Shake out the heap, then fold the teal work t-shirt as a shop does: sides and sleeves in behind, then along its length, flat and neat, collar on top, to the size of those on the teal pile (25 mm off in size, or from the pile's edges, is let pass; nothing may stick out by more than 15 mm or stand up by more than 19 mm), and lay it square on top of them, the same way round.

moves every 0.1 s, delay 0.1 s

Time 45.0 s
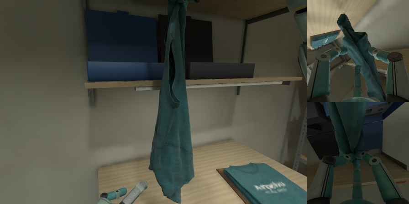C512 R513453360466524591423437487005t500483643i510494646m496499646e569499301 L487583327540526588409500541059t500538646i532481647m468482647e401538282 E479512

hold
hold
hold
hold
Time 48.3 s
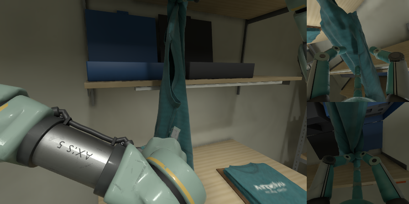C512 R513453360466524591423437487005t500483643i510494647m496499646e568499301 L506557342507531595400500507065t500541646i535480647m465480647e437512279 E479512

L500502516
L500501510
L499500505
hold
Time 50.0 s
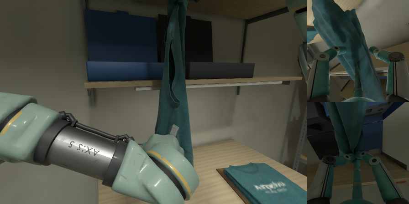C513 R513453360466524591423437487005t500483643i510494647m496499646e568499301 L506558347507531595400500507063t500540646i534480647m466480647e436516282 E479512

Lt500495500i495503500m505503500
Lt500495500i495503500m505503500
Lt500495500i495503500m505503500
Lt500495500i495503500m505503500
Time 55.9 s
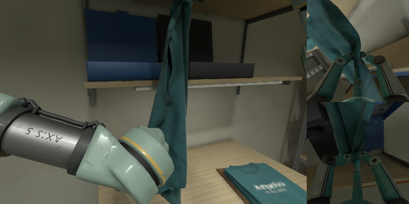C512 R518453362465527590425435490005t500483643i510494646m496499646e569499301 L494552344506534594402486511000t500511648i505496648m496496648e424511275 E479512

R511500502496499502500 L466475487498503513500
R510501501496499502500 L465473486497503513500
R510502501496500502500 L465472486497503514500
R510502501496500503500 L465470487497503514500
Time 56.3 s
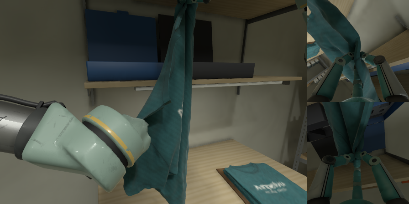C512 R521453363463530588427432493005t500483643i510494646m496499646e570499300 L484545341504537593405473515000t500511648i505496648m495497648e414507267 E479512

R509503501496500503500 L465469487498504514500
R509504501496500503500 L465468487498504514500
R508506501495500503500 L465467487498504515500
R508506501495500503500 L466465487497504515500
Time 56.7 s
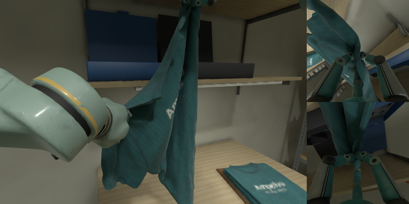C512 R524455364462533587429430496005t500483643i510494646m496499646e572499300 L473536338502540592411459519000t500511648i505496648m495497648e406504258 E479512

R507507500495500503500 L466464488497504515500
R507507500495500503500 L467463488497504515500
R505508499495500503500 L467463488497504516500
R504509499495500503500 L468462488498504516500
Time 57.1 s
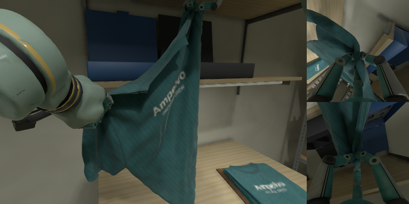C512 R527457364461536585431427500005t500484643i510494646m496499646e574500301 L463525335499543590419446525000t500511648i505496648m495497648e399503250 E479512

R503510498495500503500 L469461489498504516500
R503510498496499503500 L470461490498503515500
R503511498496499503500 L471461490498503515500
R502511497496499503500 L473461490498503515500
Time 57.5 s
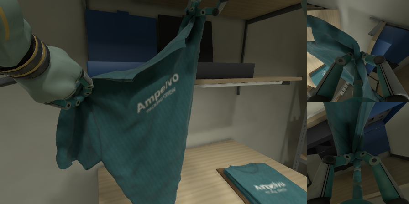C512 R528461365460539583434425503005t500484643i510494646m496499646e576502302 L454514332496544589430434529000t500511648i505496648m495497648e396502244 E479512

R501511497495500503500 L474461491497504515500
R500511497495500503500 L475461491498504515500
R498512496495500503500 L476461492498504514500
R498512496496500503500 L477462492498503514500
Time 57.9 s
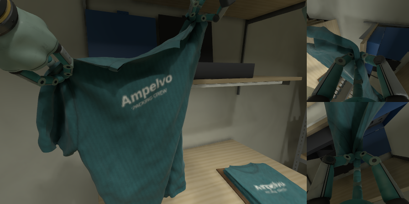C512 R528464364458541581436424506005t500484643i510494646m496499646e577504303 L447504330492546588441426533000t500511648i504496648m495497648e396501242 E479512

R497512496496500503500 L479462493498503513500
R497512496496500503500 L481463493498503513500
R496512495496500503500 L483464493498503513500
R496512495496500502500 L484466494498503513500
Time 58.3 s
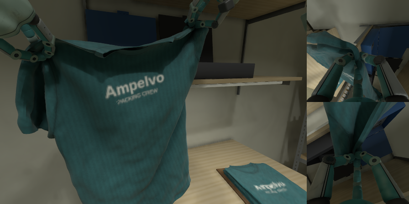C512 R528469364457543579438422510005t500484643i510494646m496500646e580506305 L440493328489547588453420537000t500511648i504496648m495497648e397499240 E479512

R495511495496499502500 L485466494498503512500
R495510495496499502500 L486467495499503511500
R494510495497499502500 L487468495499503511500
R494509495497500502500 L489472496499502510500
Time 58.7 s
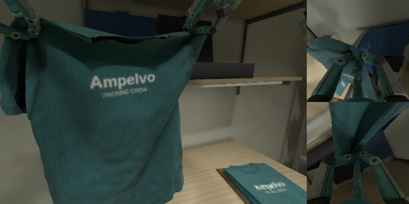C512 R526473363456546577440421513005t500484643i510494646m496500646e581508307 L435483327486547587465415540000t500511648i504496648m495497648e400497239 E479512

R495507496 L492480496
L495488497500501504500
hold
hold
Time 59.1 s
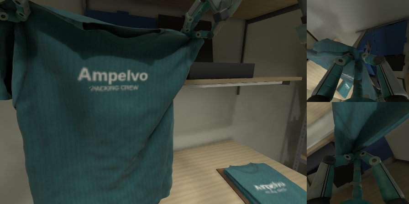C512 R525476362455547576442420515005t500484643i510494646m496500646e581510308 L432476326484547587474413542000t500511648i504496648m495497648e403495240 E479512

hold
hold
hold
hold
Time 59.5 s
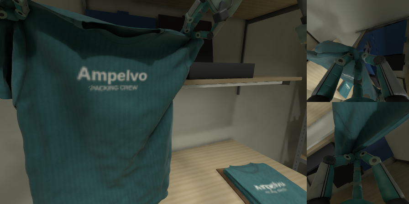C512 R525476362455547576442420515005t500484643i510494646m496500646e582510308 L432476326484547587474413542000t500511648i504496648m495497648e403495240 E479512

hold
E502501
E515507
E536516
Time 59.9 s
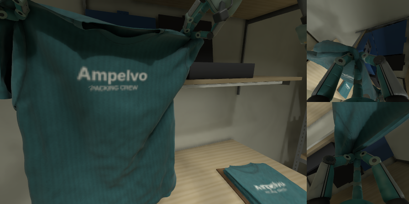C512 R525476362455547576442420515005t500484643i510494646m496500646e582510308 L432476326484547587474413542000t500511648i504496648m495497648e403495240 E479512

E553524
E552524
hold
hold
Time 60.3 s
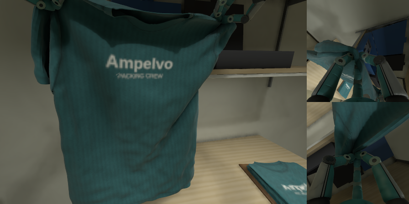C517 R550473354470547583446420525005t500484643i510494646m496500646e596508290 L452473337500547589483413546000t500511648i504496648m495497648e408493257 E490517

hold
hold
hold
hold
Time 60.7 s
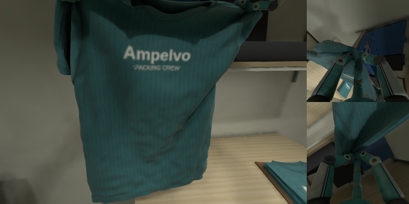C518 R555473352473547584447420528005t500484643i510494646m496500646e598507287 L457473338504547588484413546000t500511648i504496648m495497648e409492260 E492518

L499498498
hold
hold
hold
hold
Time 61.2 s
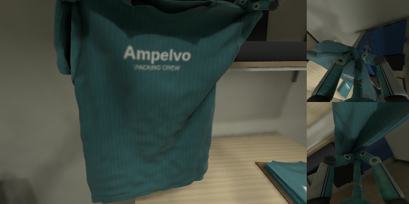C518 R555473352473547584447420528005t500484643i510494646m496500646e598507287 L457473338504547588484413547000t500511648i504496648m495497648e409492260 E492518

hold
R497507497501498500500 L498495498
R495516497502496499500 L497491498501500500500
R493524496503494499500 L496488498501500501500
R491528496503493499500 L497486498502500501500
R489530496503493498500 L497485498502500501500
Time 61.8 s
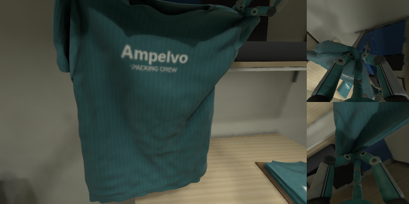C518 R553478352470545584445420524005t500484643i510494646m496500646e602513289 L456471338503546589485413546000t500511648i504496648m495497648e410492260 E492518

R488532495503492498500 L498485498503500501500
R486533495504492498500 L498484498
R485534495504491498500 L499484498503501501500
R483535495504491498500 L500484498503501501500
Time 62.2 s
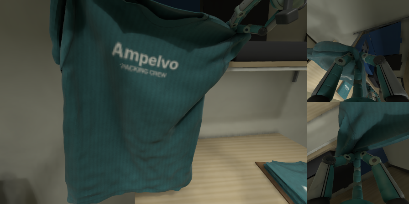C518 R550486351465543583442420517005t500484643i510494646m496499646e606520291 L456467338503544590485412544000t500511648i504496648m495497648e412491260 E492518

R482536495504491498500 L501484498503501501500
R480537494504490498500 L501485498503500501500
R479537494504490498500 L502485498503500501500
R477537494504490498500 L504485499503500501500
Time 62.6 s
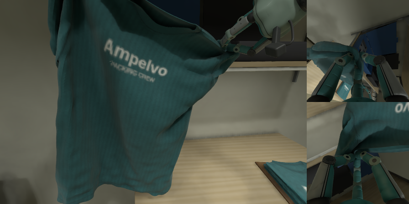C518 R544499350457540581439421507005t500484643i510494647m496499646e611532295 L456462338503542591487410542000t500511648i504496648m495497648e415490260 E492518

R476537494504490498500 L505485499503500501500
R475537494504490498500 L506485499504501500500
R473537494504490497500 L507486499504501501500
R472536493504490497500 L508486499
